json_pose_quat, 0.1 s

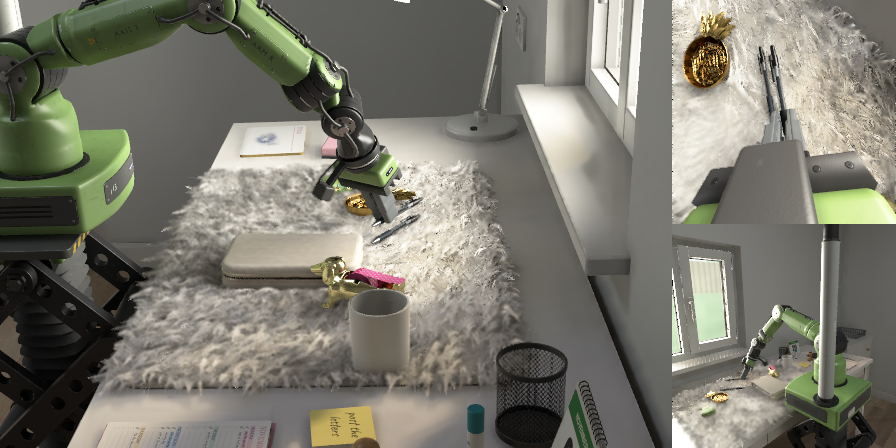R 562 78 66, 26 37 -89, 81 -58 0, 10. Camera 601 -1466 697, -7 92 -39, 100 6 -5
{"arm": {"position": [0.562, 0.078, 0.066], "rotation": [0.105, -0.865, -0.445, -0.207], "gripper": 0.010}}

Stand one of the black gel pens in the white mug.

{"arm": {"position": [0.559, 0.079, 0.073], "rotation": [0.106, -0.865, -0.445, -0.207], "gripper": 0.007}}
